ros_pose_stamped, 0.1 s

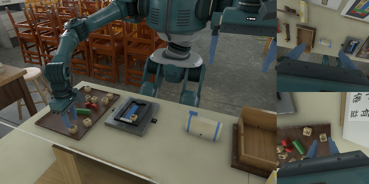R 586 -229 60, 0 0 -100, 99 15 0, 35. L 482 282 347, 0 0 -100, 0 -100 0, 110. Base. Camera 967 240 538, -76 -36 -54, -42 91 -2
right_pose: {position: {x: 0.5862, y: -0.2291, z: 0.0597}, orientation: {x: -0.651, y: -0.759, z: 0.001, w: 0.002}}
right_gripper: {position: 0.0349}
left_pose: {position: {x: 0.4816, y: 0.2816, z: 0.3466}, orientation: {x: 1.000, y: 0.000, z: 0.000, w: 0.000}}
left_gripper: {position: 0.1100}
base: {forward: 0.0000, left: 0.0000, turn_left: 0.000}

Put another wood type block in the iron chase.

right_pose: {position: {x: 0.5889, y: -0.2318, z: 0.0527}, orientation: {x: -0.658, y: -0.753, z: 0.001, w: 0.001}}
left_pose: {position: {x: 0.4816, y: 0.2816, z: 0.3465}, orientation: {x: 1.000, y: 0.000, z: 0.000, w: 0.000}}
